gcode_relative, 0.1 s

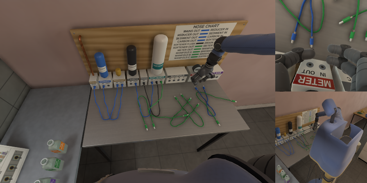R 755 -627 118, 5 4 -100, -15 99 3, 25, tips 0 -25 158, 15 23 160, -15 23 160. Base. Head -9 51. Camera 132 -23 885, 62 -9 -78, -16 -99 -1

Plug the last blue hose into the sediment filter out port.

G91 G1 X0.9 Y-7.7 Z-16.3 A0.0 B0.0 C0.0 S25.4
